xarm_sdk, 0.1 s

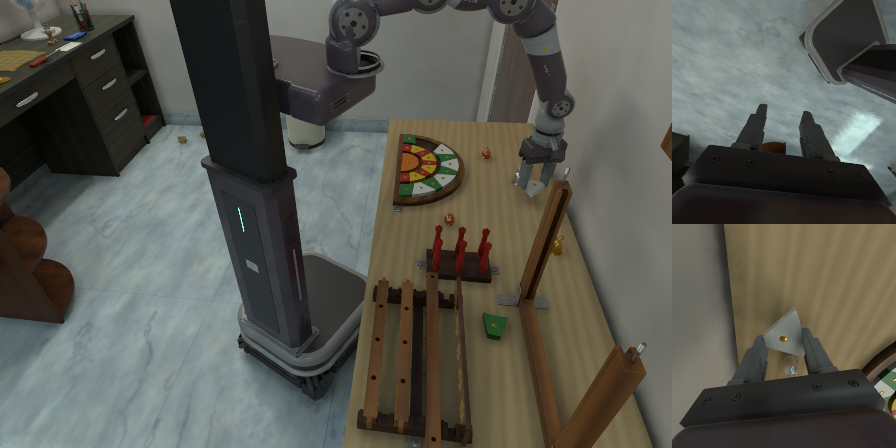R 302 -584 52, 0 -1 -100, -70 72 -1, 48. L 151 382 152, 0 0 -100, -76 -65 0, 47. Base. Camera -761 -763 745, 60 48 -65, 59 -80 -4
right.set_servo_cartesian([302.0, -584.0, 52.0, -179.7, -0.2, -135.7])
right.set_gripper_position(436)
left.set_servo_cartesian([150.7, 382.3, 152.0, -180.0, 0.1, -49.8])
left.set_gripper_position(422)
base.move(0.0, 0.0, 0.0)

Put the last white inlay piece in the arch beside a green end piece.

right.set_servo_cartesian([294.7, -554.2, 79.0, -179.7, 0.3, -148.2])
right.set_gripper_position(392)
left.set_servo_cartesian([150.6, 382.5, 152.0, -180.0, 0.0, -49.8])
base.move(0.1, 0.0, 0.0)
